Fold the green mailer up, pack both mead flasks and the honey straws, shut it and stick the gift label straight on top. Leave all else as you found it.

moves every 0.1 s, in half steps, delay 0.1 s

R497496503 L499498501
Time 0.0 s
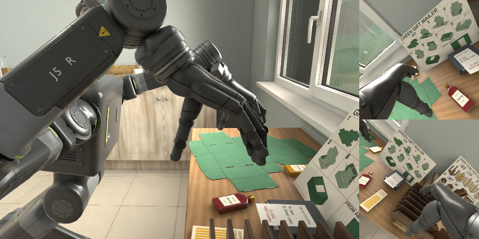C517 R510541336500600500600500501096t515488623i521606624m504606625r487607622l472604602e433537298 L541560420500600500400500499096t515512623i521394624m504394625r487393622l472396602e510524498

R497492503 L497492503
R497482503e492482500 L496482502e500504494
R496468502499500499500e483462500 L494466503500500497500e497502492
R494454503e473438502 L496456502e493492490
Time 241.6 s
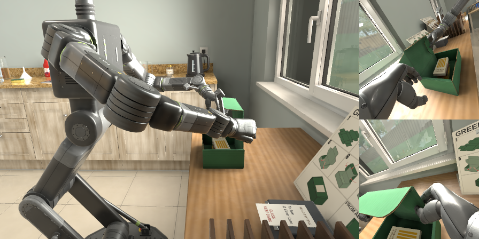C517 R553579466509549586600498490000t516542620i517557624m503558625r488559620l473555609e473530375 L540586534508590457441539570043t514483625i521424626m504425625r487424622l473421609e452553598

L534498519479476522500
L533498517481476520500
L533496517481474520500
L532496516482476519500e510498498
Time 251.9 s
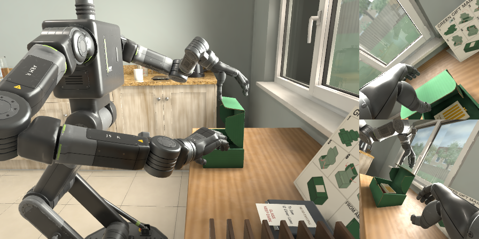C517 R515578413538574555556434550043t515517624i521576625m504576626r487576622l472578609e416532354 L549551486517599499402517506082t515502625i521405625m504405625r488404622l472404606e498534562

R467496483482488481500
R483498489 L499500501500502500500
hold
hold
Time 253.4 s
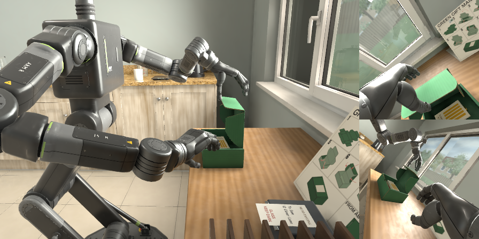C517 R512578411542574552547433558043t515517624i521576625m504576626r487576622l472578609e413530353 L549551487517599499402517507082t515502625i521405625m504405625r488404622l472404606e498534562

L496544507
L493556510500498500500
L489548509
L472532509
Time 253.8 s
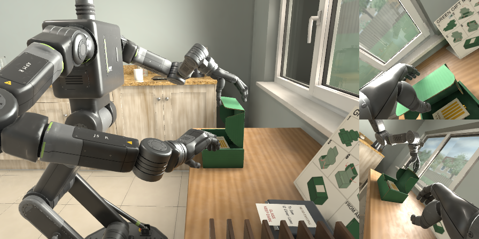C517 R512578411542574552547433558043t515517624i521576625m504576626r487576622l472578609e413530353 L548559488517599499402517506082t515502625i521405625m504405625r488404622l472404606e495539564

L452518507
L442510506500500503500
L439514506500500508500e492510506
L439520506500500514500
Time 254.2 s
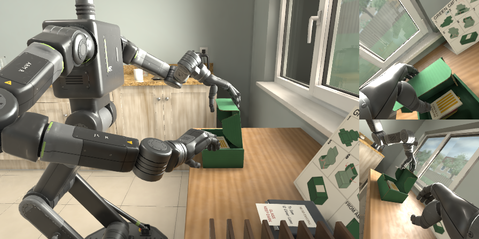C517 R511578411542574552547433558043t515517624i521576625m504576626r487576622l472578609e413530353 L540563489517599499402517506082t515502625i521404625m504404625r488404622l472404606e492542566

L439528506502500518500
L444538507502500521500m501502500
L453546506502500518500i500502500
L483546503502500507500
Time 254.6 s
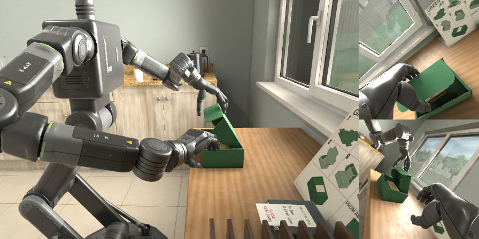C517 R511578411542574552547433558043t515517624i521576625m504576626r487576622l472578609e413530353 L527569489506600500400506506083t515502625i521404625m504404625r488404622l472404606e490546566

L510544501501500496500
L524540501498500490500i500501501
L527536501498500490500m500501501
L527530501498500493500e496502504
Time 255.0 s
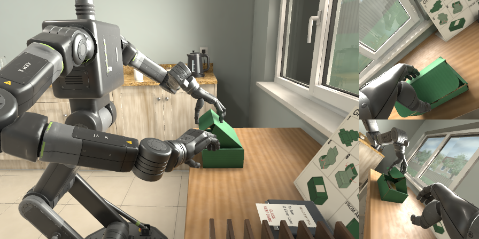C517 R511578411542574552547433558043t515517624i521576625m504576626r487576622l472578609e413530353 L527578489506600500400506505082t515502625i521405625m505405625r488404622l472404606e486549568

L528528499i500502500
L525526499i499500500r500501500l500499500
L523524499t500494501i500501500r500505500l500504502
L510524501498500496500t500491501i500502501m500502500
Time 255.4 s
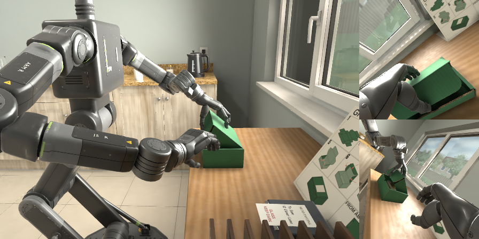C517 R511578411542574552547433558043t515517624i521576625m504576626r487576622l472578609e413530353 L533584489509600500401509505083t515503624i521405626m505405626r488405622l472403606e486550568

L497524503498500490500
L486522503498500487500t500493501r499500500
L483522503500500492500i500503500
L480516503501500501500i500504500m500504500r500501500
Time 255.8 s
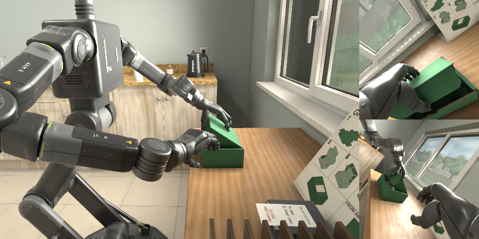C517 R511578411542574552547433558043t515517624i521576625m504576626r487576622l472578609e413530353 L532588489517599499402517506080t515499625i521404626m504404625r487407622l473408608e483553569

L480508503502500510500t500497500
L483506503499500516500
L486510503499500518500
L489514503500500517500t500496500m500504500
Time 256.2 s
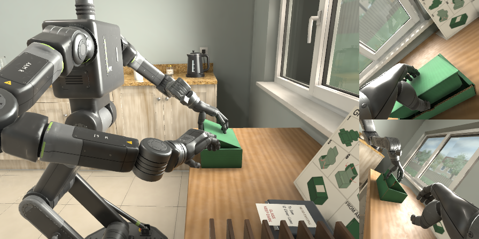C517 R511578411542574552547433558043t515517624i521576625m504576626r487576622l472578609e413530353 L529590489511599499401511506079t515498625i521404625m504403625r488408622l473408608e482553569

L492514503502500516500t500494500m500506500
L494514503i500504501
L496516502t500495501
L496520502t500497501i500503501m500507501
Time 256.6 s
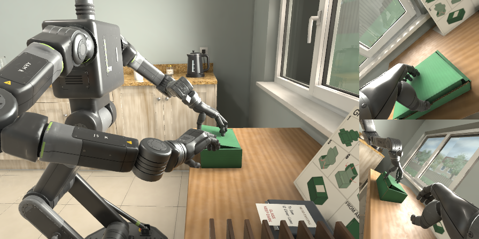C517 R511578411542574552547433558043t515517624i521576625m504576626r487576622l472578609e413530353 L528591489505600500400505506080t515498625i521405625m505400624r488408622l473408608e482553568

L499518501t500498500e501500499
Lt500493500i500504500m500508501
Lt500493500i500504500r500497500l500496498
Lt500498500i500502500r500501500l500501500
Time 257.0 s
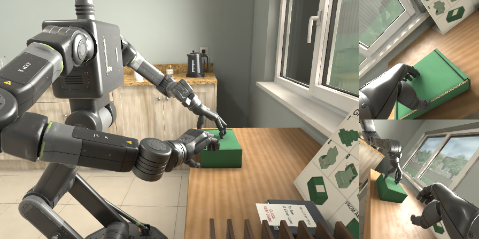C517 R511578411542574552547433558043t515517624i521576625m504576626r487576622l472578609e413530353 L528594489505600500400505506076t515496625i521407626m504403625r488408622l473408608e482554568

Lt500497500i500502500m500504500r500498500l500496498
Li500502500
R504500493500506497500 L500492503t500494500i500504500m500507500r500501500l499500500
R509502476503520494500 L500470503t500492500i500506501m500507501r500501500l499502501
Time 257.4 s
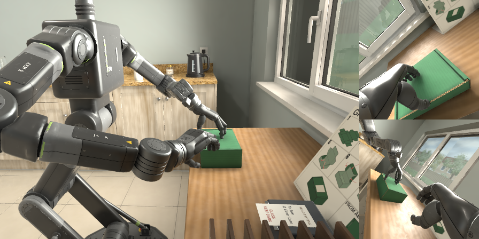C517 R511578411542574552547433558043t515517624i521576625m504576626r487576622l472578609e413530353 L528594489504600500400504506073t515494625i521407626m504404625r488407622l474408608e482554568

R513504463504530490500 L509454503500510500500t500491499i500507500m500507500l499504501
R514506459504536490500 L517456505500524500500t500490499i500507500m500506500r500501500l499503500
R513506460504534490500 L526470511500532500500t500490499i500506499m500505500
R511504474501522493500 L520484508499522499500t500491499
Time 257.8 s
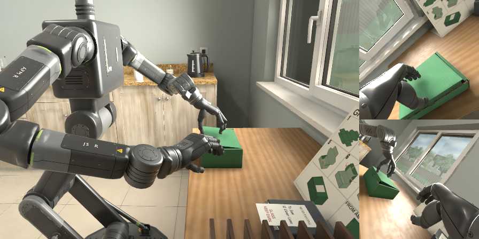C517 R515579403557570544553428545043t515517624i521576625m504576626r487576622l472578609e404538358 L529586490503600500401503516055t516485625i521417626m504414625r488408622l473414609e485549572

Lt500492499i500503500m500502500r500502500
R503498500500502500500 Lt500494499i500502500
L501500501500500500500t500493499i500502500m500502500r500502500
Lt500493499i500502500r500502500
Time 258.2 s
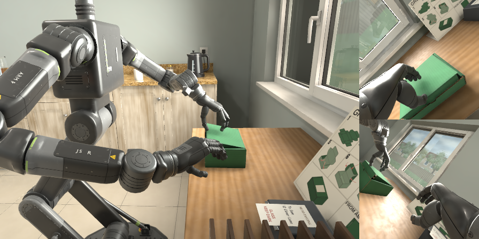C517 R516579400561568540555427541043t515517624i521576625m504576626r487576622l472578609e403539359 L531585491504600499403504523046t516479624i521420626m504417625r488410622l472414609e485548573

Lt501492499i500502500r500503500
Lt501492499i500502500
Lt501492499i500502500m500501500r500503500
Lt500493499i500502500r500503500
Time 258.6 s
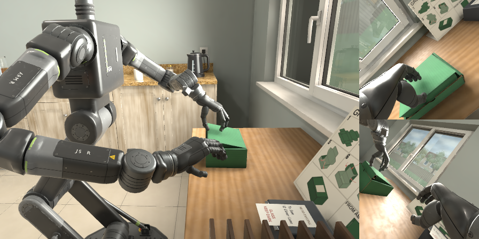C517 R516579400561568540555427541043t515517624i521576625m504576626r487576622l472578609e403539359 L531585491504600499403504523039t516474623i521423626m504418625r488413622l472414609e485548573

Lt500494498i500502499m500501499r500503500
Lt500493498i500502499m500501499r500504500
Lt500493498i500502500m500501500r500504500
Lt501493498i500502500m500501500r500504499
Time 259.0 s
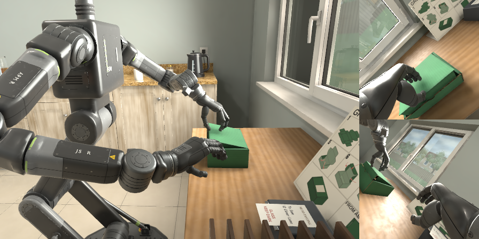C517 R516579400561568540555427541043t515517624i521576625m504576626r487576622l472578609e403539359 L531585491504600499403504523032t516470622i520425625m505419624r488417622l472414609e485548573

Lt501493498i500502500m500501500r500500499
Lt501493498i500502500m500501500r500497500
R503500497500504500500 L504498501500504500500t500493498i500502500m500501500
R507502487501512496500 L514496505500514500500t500493498i500502500m500502500r500499500
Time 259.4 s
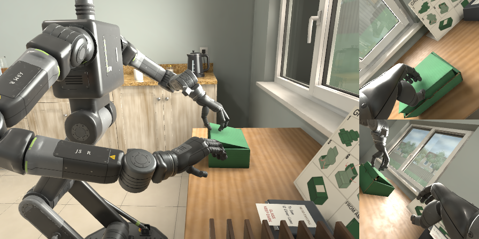C517 R516579400561568540555427541043t515517624i521576625m504576626r487576622l472578609e403539359 L531585491504600499403504523028t517467622i520427625m505420624r488418621l472414609e485548573

R511502474501522493500 L523492508500524500500t500493498i500502500r500504500
R513504466503530491500 L527488509500532500500i500502499r500505500
R515504461504534490500 L527484509497536500500t500495498i500502499r500502500
R517506459503536489500 L529484511497536500500t500495498i500502499m500501499r500497500
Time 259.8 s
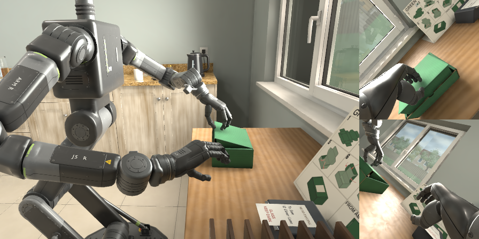C517 R518580395569565532557424532043t515517624i521576625m504576626r487576622l472578609e399545363 L534584491503600499407503537021t517461620i520430625m505422624r488420621l472414609e485545576

R517506459503536489500 L529484511499536499500t500495498i500502500
R517508459504536490500 L530484509500538500500t500495498i500502500
R517508459504534490500 L530484509500538500500m500501500r500501500
R519506460503534489500 L530484509497536500500t499502501i500498500m500499500r500503500
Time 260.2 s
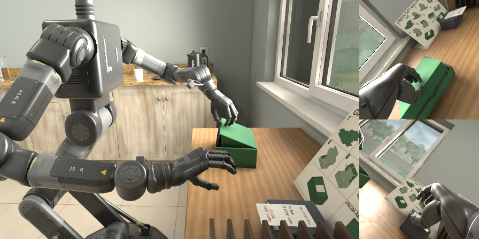C517 R522581385580559515557419515043t515517624i521576625m504576626r487576622l472578609e395558376 L540581493503600498420504560015t518457619i520432624m505423624r488417621l472414609e487539581

R519506460503536489500 L529484511497536500500t499509503i500494501m500497501r500502500
R517506461504536490500 L529484511500538500500t498514504i500491501m500495501r500499500
R516504468504530490500 L529484511500538500500t498517504i500490501m500495501r500497500
R508502483503518494500 L529484508499536499500t500495499i500511498m500514499r500503500l500506500
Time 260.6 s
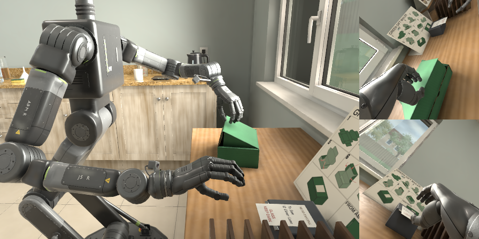C517 R527582375586551494551414497043t515517624i521576625m504576626r487576622l472578609e399573395 L547577495502600497442504581029t517466621i520426625m505420624r488418621l472414609e490532582

L529484508499536499500t499507502i501501500m499503501r500501500l500504500e517480488
L526484508499536499500t499501502i501506501m499504501r500507500l500505500
L527484509500538500500i500501501m500503501r500510500l500508500
L527484509500538500500m500505500r500512500l500512500
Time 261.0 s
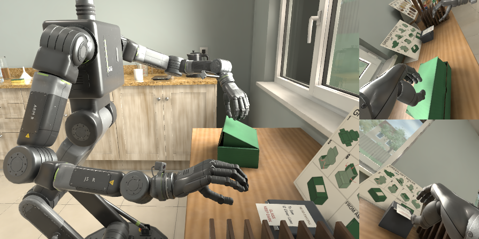C517 R527583373586550490550414494043t515517624i521576625m504576626r487576622l472578609e399574397 L552574497502600495462505592030t515471623i521428625m504425625r488420622l472419609e492529580

R501498501 L529482508500538500500i500505500m500506500r500510500l500511500
L527484509500536500500m500505500r500505500l500505500
L523486508499532499500t501487497i500506499m500503499r500503500l500502500
Lt500500499i500501500m500503500l500501500
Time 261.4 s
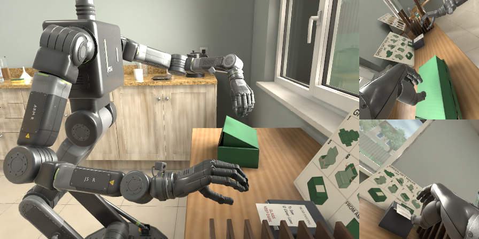C517 R527583373586550490550414494043t515517624i521576625m504576626r487576622l472578609e399574397 L558571498500600495488505599025t515472625i521434626m504431626r488433622l472431609e497527572

L501496501501506499500t500502500
hold
L499498501500500500500i500499500
hold
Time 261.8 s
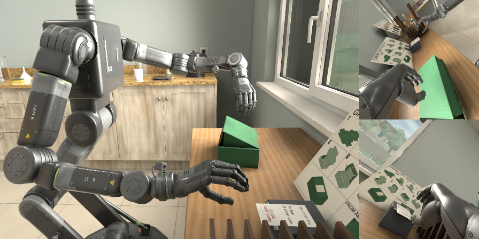C517 R527583373586550490550414494043t515517624i521576625m504576626r487576622l472578609e399574397 L559570499500600495496505600021t515471624i521435626m504434626r488434622l472432609e498527569

R500500500t500502500i500498500m500498500r500498500l500499500
R510528498498500496500t500505500i500495500m500494500r500495500l500496500
R525560496498500490500i500495500r500495500
R541568497498500490500t500505500i500495500m500494500r500495500l500496500
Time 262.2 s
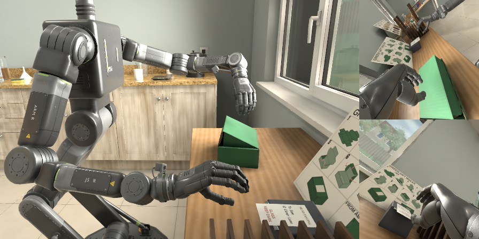C517 R529587373587549490548413494037t515520624i521573625m504572626r487573622l472576609e404576401 L559570499500600495495505600022t515472624i521435625m504434626r488434622l472432609e498527569

R548550496498500493500t500504500i500495500r500495500l500495500
R545526496498500496500t500504500
R540512496t500506499i500497499m500498499r500498500
R534502496t500501500i500499500m500499500
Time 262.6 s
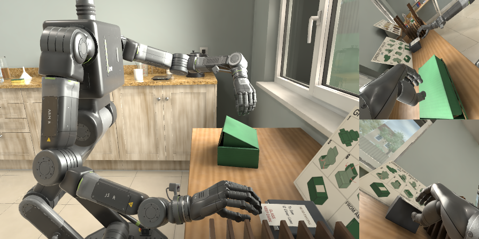C517 R539596372589544489544410495028t515525625i521567625m504568626r487568622l472571609e416579404 L559571499500600495495505600022t515472624i521435625m504434626r488434622l472432609e498527569

R528498496t500501500
R516496498
hold
R499498501
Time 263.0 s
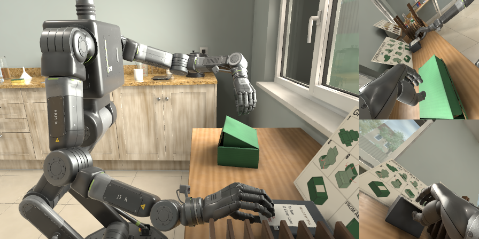C517 R544596371589544489544410495025t515527624i521567625m504567626r487568622l472570609e421579403 L559571499500600495495505600022t515472624i521435625m504434626r488434622l472432609e498527569

hold
hold
L483508492500512500500t500496500i500505500m500505500r500504500l500505500
L468520481500522500500t500495500r500505500
L461526477500528500500i500505500m500506500r500505500l500506500
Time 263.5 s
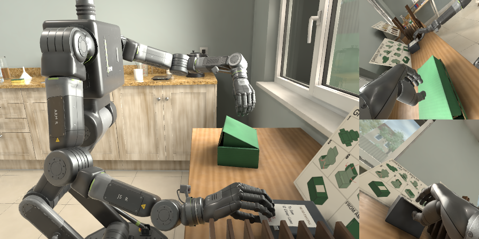C517 R544596372589544489544410495025t515527624i521567625m504567626r487568622l472570609e421579403 L557572498500600495501505600019t515470624i521437626m504436626r488436622l472434609e498527569

L464526480500524500500t500496500i500506500m500506500r500505500l500506500
L470526488500516500500t500496500i500505500m500506500r500505500l500506500
L479528496500508500500t500496500i500506500m500506500r500505500l500506500
L485530505t500496500i500506500m500506500r500505500l500506500
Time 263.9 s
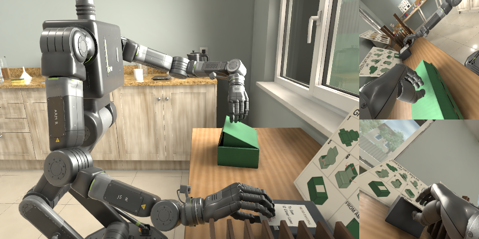C517 R544596371589544489544410495025t515527624i521567625m504567626r487568622l472570609e421579403 L551578494499600495515505599006t515465624i521443626m504444626r488442622l472441609e498531566

L486530506t500496500i500506500m500505500r500505500l500505500
L486532506t500496500r500505500e492510509
L486532503t500495500
L487534505t500499499i500502499m500501499
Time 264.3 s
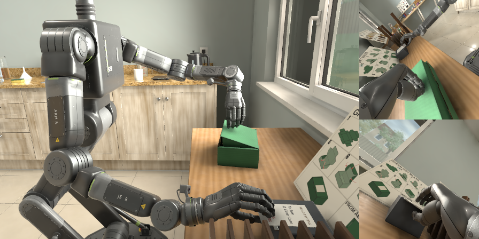C517 R544596371589544489544410495025t515527624i521567625m504567626r487568622l472570609e421578403 L548585494499600495516505599000t515460625i521449626m504449626r488449622l472447609e496534568

L490532505t501488496i499507497m500503498
L493528504t503477490i499513494m501506496
L494526503t505464480i498521490m501510495
L496520502t504472485i498517492m501507496
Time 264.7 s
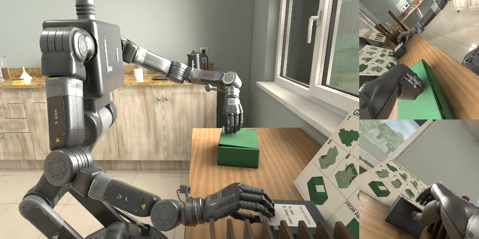C517 R544596372589544489544410495025t515527624i521567625m504567626r487568622l472570609e421578403 L547591495499600495516505599000t515456623i522450625m504451624r488449622l472447609e495536568

L497514500t505473485i497518491m500508496
L500510500t506471483i497520490m501509495
L500510500t507467479i498523488m501510494
L500510503t508466477i497523487m501510494
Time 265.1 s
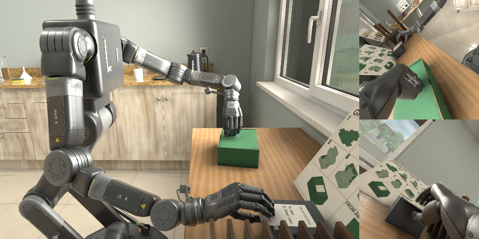C517 R543596372589544489544410495025t515527624i521567625m504567626r487568622l472570609e421578403 L547594495499600495516505599000t514453622i522450625m506451624r488449622l472447609e494538567

L497512503t507466478
Lt506466478
Lt504472483i497519490m497507496
Lt502480489i498514494m496505498
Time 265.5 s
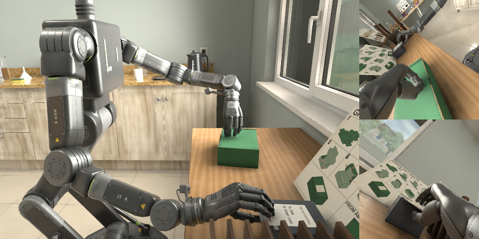C517 R543596372589544489544410495025t515527624i521567625m504567626r487568622l472570609e421578403 L547594495499600494516506599000t516453622i522450625m508451624r488449622l472447609e494538567

Lt501488493i499509496m497502499
Lt500497498i498504499m498500501
L499508504t499509502i497495502m500497502
L499504504t499509502
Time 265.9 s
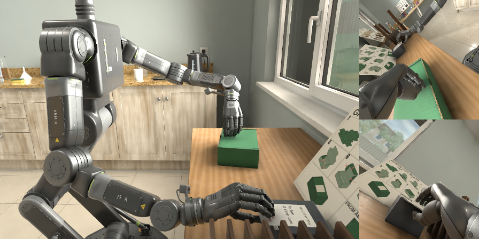C517 R543596371589544489544410495025t515527624i521567625m504567626r487568622l472570609e421578403 L546594494499600495516506599000t514450620i523453624m503452624r488449622l472447609e494538567

L500500503i500497501m500497502
L500496503t499508502i501497501
L499490501t499508502m499497502
L499484501i501497501
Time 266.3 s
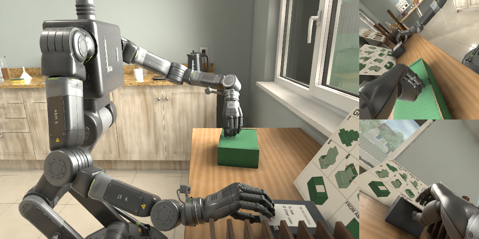C517 R544596372589544489544410495025t515527624i521567625m504567626r487568622l472570609e421579403 L546593495499600495516505599000t514451619i523451625m503452624r488449622l472447609e494538567

L499480501t498508501i501497501
L499476501
L499472501t498508501
L500468503
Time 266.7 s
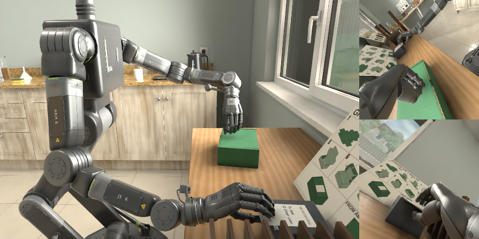C517 R544596372589544489544410495025t515527624i521567625m504567626r487568622l472570609e421578403 L546589495499600495516505599000t513456619i524448626m503450626r488449622l472447609e494537568

L499472501t500495499i499504499m501502499
Lt500510503i499499500m501499500
Lt501507503m501499500
Lt501507503i499498500m500499500
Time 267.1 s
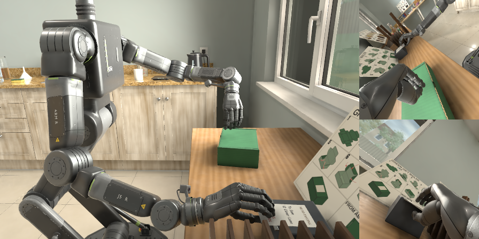C517 R544596372589544489544410495025t515527624i521567625m504567626r487568622l472570609e421578403 L546585495499600495516505599000t513464622i523451625m503449626r488449622l472447609e495535569

hold
Rt500502500i500497500m500496500r500497500l501497500 Li500497501m500501500
Rt500505500i500495500m500494500r500495500l501494500 Lt501499501i500497501
Ri500495500r500495500 Lt501499501
Rt500504500i500495500m500494500r500495500l500495500 Lt501498501
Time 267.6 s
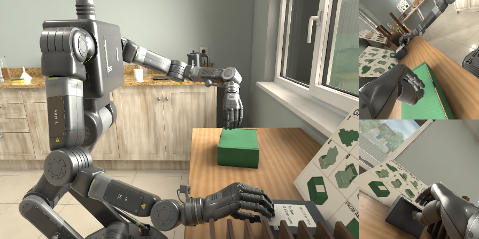C517 R544596372589544489544410495021t515529624i521564625m504564626r487565622l473568609e421578403 L546585495499600495516505599000t513465623i522450625m503449626r488449622l472447609e495535569

Rt500504500i500495500m500494500r500495500l500495500 Lt501497500
Rt500504500i500495500m500494500r500495500l500495500 Lt501496501i499499500
Rt500504500i500494500m500494500r500495500l500494500 Lt501496501
Rt499504500i500494500m500499499r500495500l500494500 Lt501496501
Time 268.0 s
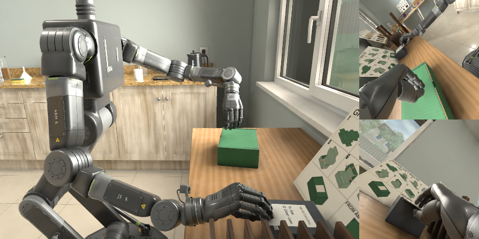C517 R544596372589544489544410495009t516534624i521558626m504557626r487559622l473561609e421578403 L546585495499600495516505599000t514462624i521450625m503449626r488449622l472447609e495535569

Rt499504500i500494500r500495500l500494500 Lt501492498i500502499m501502499
Rt500505500i500499499m500500499r500495500l500495500 Lt501496498i500500499m501501499
Rt500505500
Rt500502499i500495498r500495500l500497500 Lt501496499
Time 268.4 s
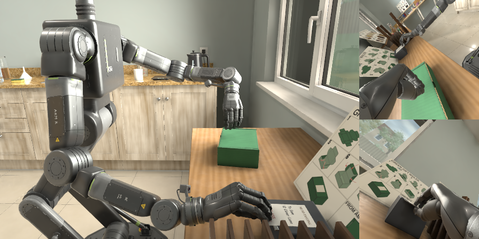C517 R543596372589544489544410495002t515538625i521555626m504556625r487553622l472554610e421578403 L546585495499600495516505599000t514461625i521452625m504450625r488449622l472447609e495535569

R499498501t501507497i499491498m500498499r500497499l500497500 Lt501494499i500500499
R490496502t501512495i499488497m500497498r501496498
R480492503t502514495r501495498 Lt501495498
R469486504i499489496m500497499r501495498 Lt501496498i501499500
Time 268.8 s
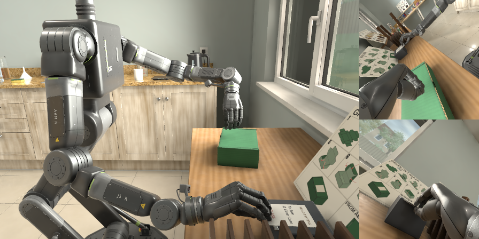C517 R543595372589544489544410495000t515540624i521554626m504555624r487553622l472550610e419578403 L546586495499600495516505599000t514461625i521452625m504450625r488449622l472447609e495535569

R455476507t501512496i499488496
R448460508t501513495i499489496r501496498l500499500 Lt501495498m500501500
R454446508t501512495
R465432505
